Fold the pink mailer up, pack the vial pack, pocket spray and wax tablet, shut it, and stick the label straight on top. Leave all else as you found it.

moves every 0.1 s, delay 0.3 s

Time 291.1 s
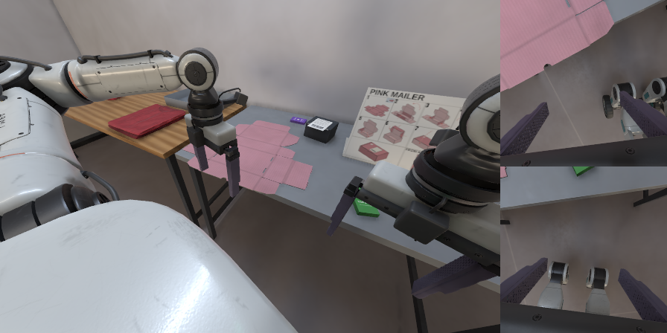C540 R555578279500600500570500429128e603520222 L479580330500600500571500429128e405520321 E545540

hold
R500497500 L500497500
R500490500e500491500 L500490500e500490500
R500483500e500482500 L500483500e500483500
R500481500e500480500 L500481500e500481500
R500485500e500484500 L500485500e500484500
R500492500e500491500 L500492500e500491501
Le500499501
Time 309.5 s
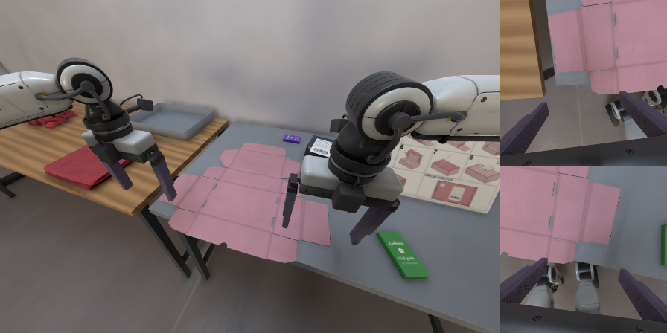C540 R537583294500600500597500475128e610512275 L434583321500600500597500474128e381525268 E500540

hold
hold
R500506501500500500460 L501506501500500500460
R500513501500501500460 L501513503500501500460
R499515502500501500460 L501516504500501500460
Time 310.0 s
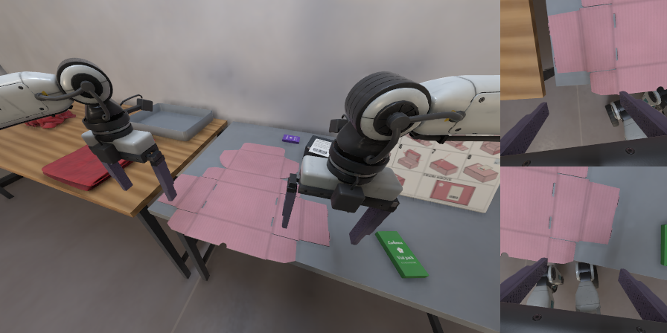C540 R537583294500600500597500475128e611512276 L434583321500600500597500475128e381525268 E500540

R499515502500500500460 L501515503
R499515502500500500460 L501514503
R499514502500501500460 L501514504500501500460
R500514502500501500460 L501515504500501500460
R500515501500501500460 L501515504501501500460
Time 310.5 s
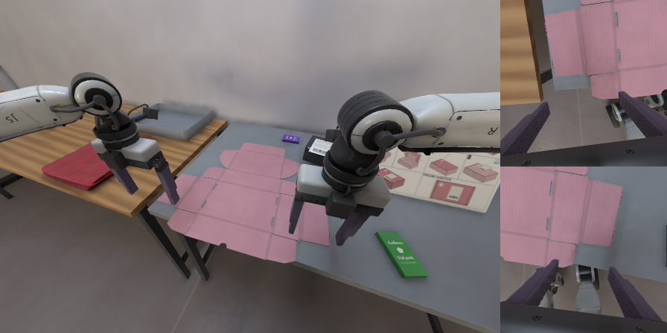C540 R537590294500600500597500474072e610515278 L435590322500600500597500474102e382528270 E500540

R499515501500501500478 L501514503501501500460
R499516502 L502516503500500500466
R499523502e498507504 L501523502
R499531501501501500500 L502531501
R498531501502503500500 L502532500501497499500
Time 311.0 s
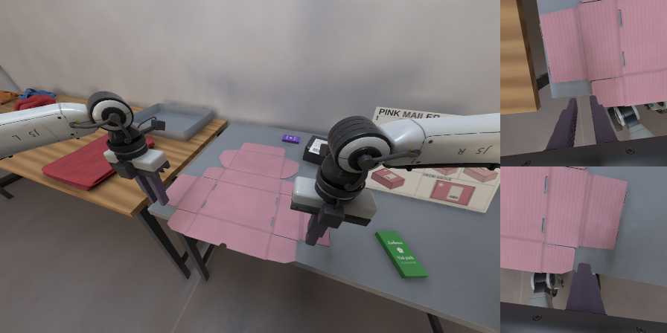C540 R537597295500600500596500472000e609518279 L436597324500600500596500473013e382530271 E500540

R498528501502505500500 L502528500502495499500e499507499
R498516500 L501516499
R499505500 L501505500
hold
hold
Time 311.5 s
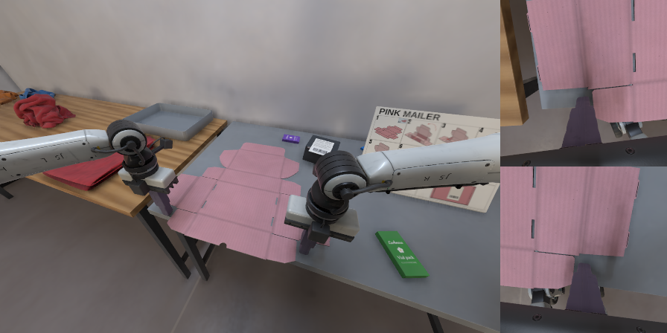C540 R536612296500600501595500468000e607524283 L436612324500600501597500477000e383535272 E500540

R495503501 L506503499
R490501502498500501500 L510502497499500500500
R490498503493500503500 L510498497493500501500
R496493502487500505500 L506494498485500503500
R495487503484499507500 L507488499482501503500
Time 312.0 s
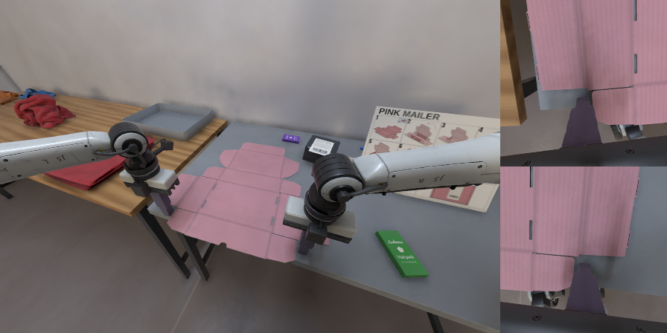C540 R535612296501600501595500468000e606524283 L437612324500600501597501477000e383534272 E500540

R494484504484497508500 L510485497483502502500
R502489508490494506500 L516489492490498500500
R513495514497492503500e505499497 L522495487496494499500
R521498515500492501500 L519498484499491499500
R522499516501491501500 L519499485500491499500
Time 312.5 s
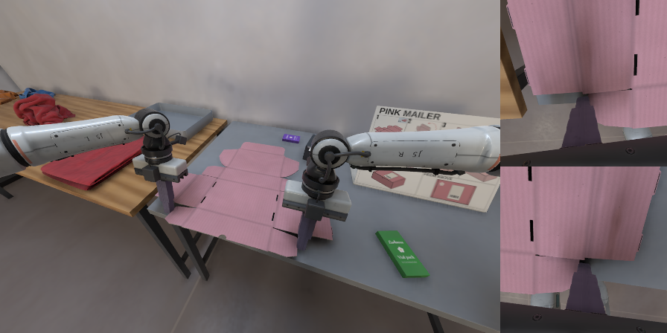C540 R534607297494597476596499471000e606527284 L440607323493597476597501476000e394533282 E500540

R523499516500491501500 L518500485500491500500
R521497515499491500500 L518499486498492500500
R509492510494491501500 L514493492493498500500
R496487505489492502500 L511488498488504500500
R489485502492497504500 L511486500490503496500
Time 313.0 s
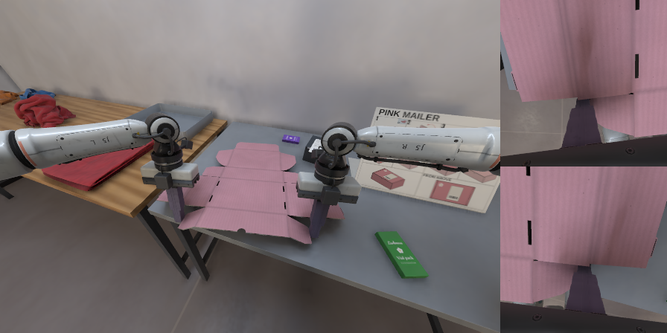C540 R546608306497596474599500487000e609529282 L450607315497597475600501492000e395534283 E500540

R487486501497501508500 L512487499496499492500
R485486501500503511500 L514487498499496490500
R481487501501505512500 L519488499499495488500
R475489502503507513500e508500494 L525490499500493487500
R470492502505508513500 L530492497502492487500
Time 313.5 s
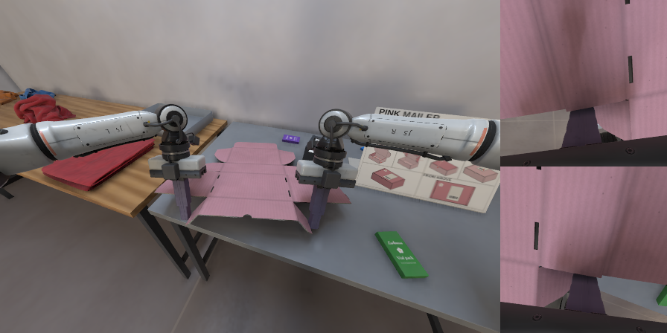C540 R542601308488592463599510493000e606530284 L458600314506592462599491494000e400534287 E500540

R469498502507507513500 L531499497505493486500
R470506502509506512500 L529506498508495486500
R473513502510504512500 L527512498509496487500e486510489
R475517501512503511500 L525517498510497487500e487511489
R474520500514501509500 L526521497512499489500
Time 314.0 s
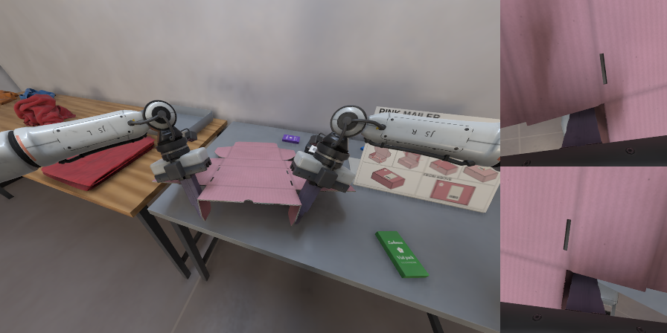C540 R528598309465590474594531484000e610530281 L472598313531590469595468503000e396536284 E500540

R475521499514499506500 L525523495513501492500
R479516498513498502500 L523517494513502496500
R491507500511498497500 L509510496511502502500
R497488499507498492500 L502492496507503509500
R504474500502498487500 L495479497503503515500
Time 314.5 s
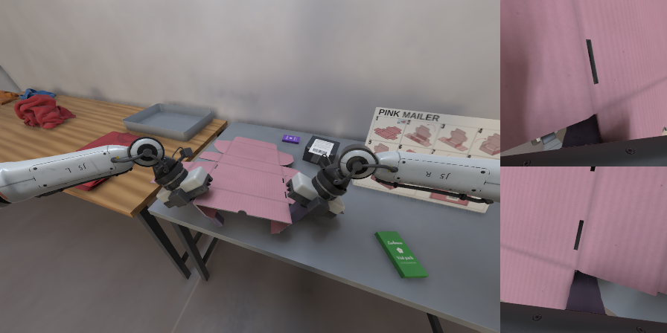C540 R519609309449586497585551488000e618538275 L480608313552585490586448500000e386544275 E500540

R515472499500498483500e486469512 L485476499501502519500
R523476498499498482500 L477480501501502520500
R519486499499499487500 L481488502501501514500
R508496500
hold
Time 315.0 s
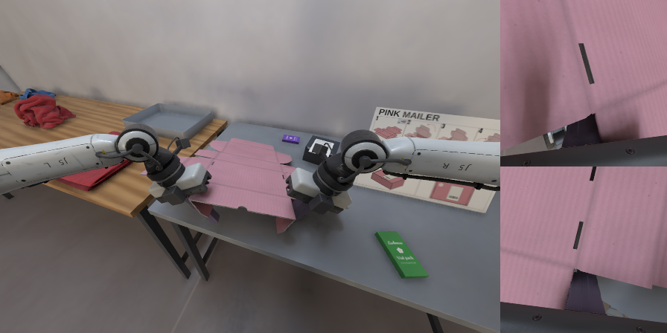C540 R524600309463593503593537493000e617531275 L476600312538593498592462494000e385538275 E500540

hold
L499500500
R501502501 L499502501
R500512504 L500512504
R500523507 L501523507
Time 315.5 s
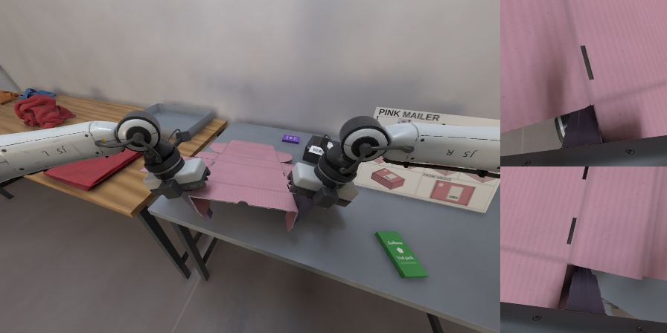C540 R527598308471596502595529493000e615527276 L473598312530595498595470494000e387535276 E500540

R504524507 L497524508
R510518505 L492518506
R516511503 L485510506
R519505502 L481505505e492498492
R519501501 L481502503
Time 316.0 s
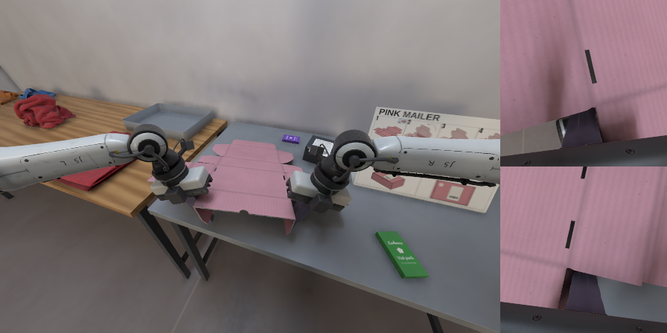C540 R528607311471596502595529493000e614530277 L472607315529596498595470494000e388538277 E500540

R516501499 L484501502
R513501499 L487501501
R511500499 L488500501
R511500499 L488500501
R511499499 L489500501
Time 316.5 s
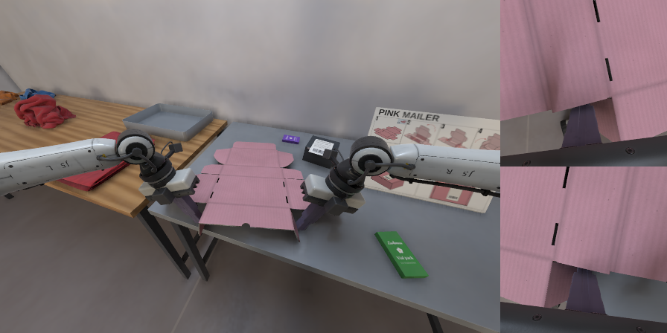C540 R538609312471596502595529493000e620533272 L463609317530595498595470493000e384539273 E500540

R514497499500500499500 L487497501500500502500
R516492499500500497500 L485492500500500504500
R517479498499500492500e499485499 L483479500500500507500
R517465497499500488500e495477503 L482465499501500511500
R510456497499500487500e490474508 L489455499501500513500
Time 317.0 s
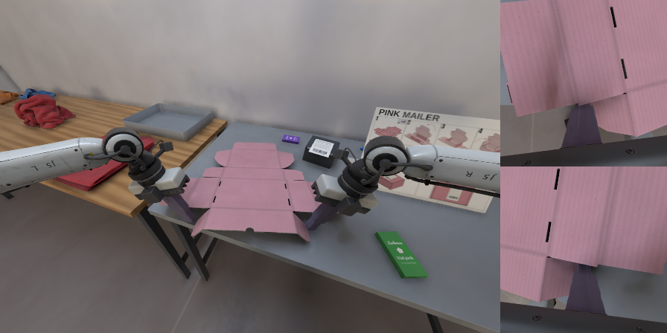C540 R545608311472596502596528493000e624533267 L456608318528596498596472493000e381538269 E500540

R502455497499500489500e485474512 L498455499501500511500
R499472499499500493500 L501472499500500507500
R499491500
R500500500
hold
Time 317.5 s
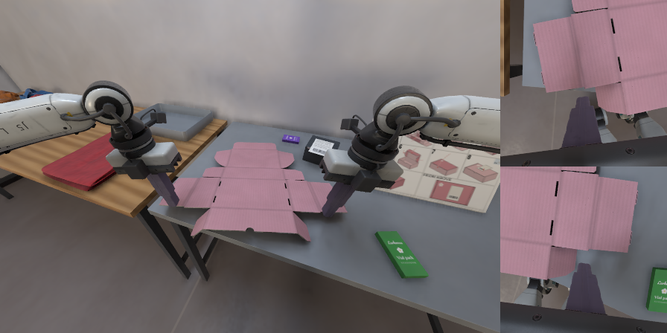C540 R550588310490600501599510493000e621522269 L450588317510600500599490493000e383529272 E500540

R496500500 L500501500500500499500
R478500500500500503500 L499505499500500495500
R458499500500500505500 L497510497499500491500
R449499501501500506500 L496512496499500490500
R448498501501500506500e473494522 L496512496499501490500
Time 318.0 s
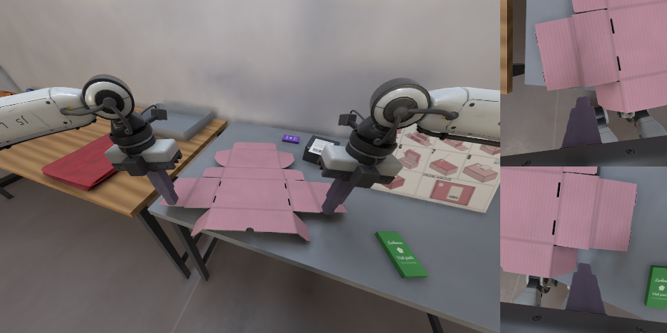C540 R546587310490599501599510493000e618520272 L450588317512599499599488493000e383528271 E500540

R449500500500500506500e472495521 L497512496499501490500
R449502500500500507500e474499519 L496512496500500489500
R454512500501500506500 L496512496500499489500
R462521500501500505500 L496511496499500490500
R478523502 L497511496499500490500
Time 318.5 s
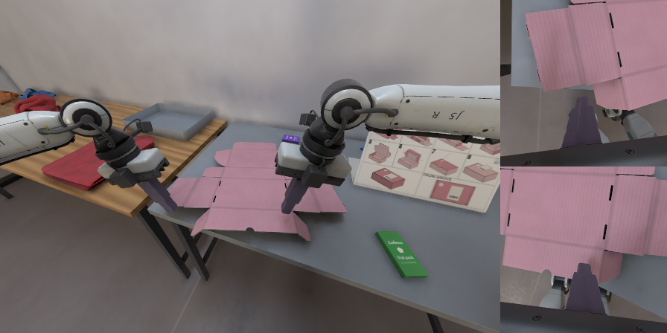C540 R520587310481598501598520493000e606518282 L448594315529596498595471493000e377533264 E500540

R494521503501500502500 L497510497499500490500
R500517503 L498506498
R501515504500500501500 L499502499500500498500
R501518502
R500521498
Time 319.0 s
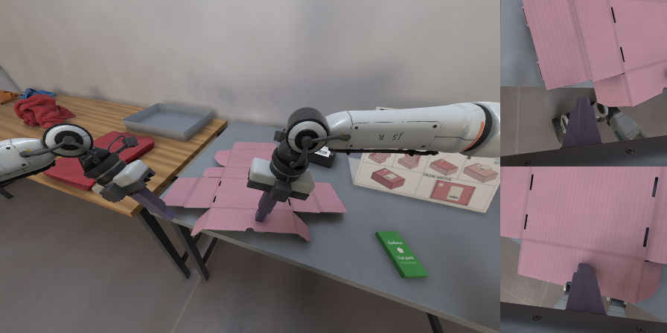C540 R507597310475597502596525493000e596523289 L446600313546589497588453494000e371539255 E500540

R500522496
R500521497
R500519498
R500515499
R500509500
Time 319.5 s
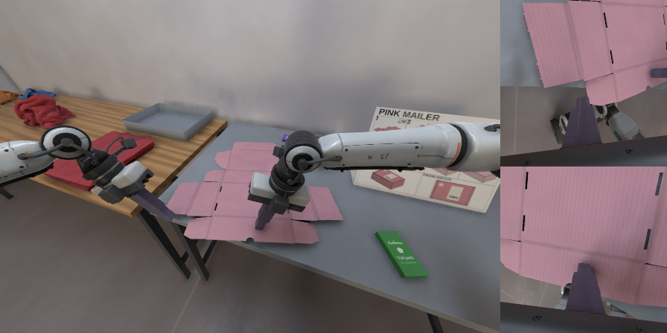C540 R507608310474597502596526493000e596528290 L446600313547588497588453494000e371539254 E500540

hold
L500501501
hold
L501503500
L506519494500498498500
L510535488500497497500
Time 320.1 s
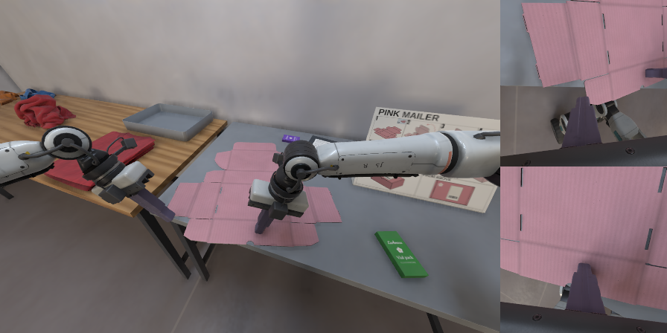C540 R507612310474597502596526493000e596531291 L446600313547588497588453494000e371539254 E500540

L511537491500498498500
L510529497e502505504
L509514500
L507500501
L505490501
